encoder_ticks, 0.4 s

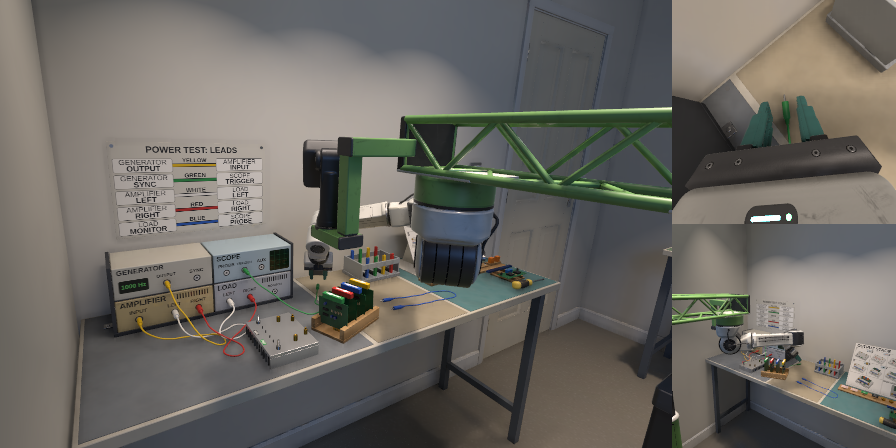R joints 45 92 -102 90 -129 71 86, 957 -87 57, 55 -33 -77, -51 -86 0, 36. Torso joints 336. Base. Camera -114 539 548, 82 -53 -24, -54 -84 4
2565,3092,886,3070,580,2856,3026,36,336,0,0,2048

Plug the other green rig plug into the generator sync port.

2564,3087,883,3069,574,2854,3030,36,336,0,0,2048
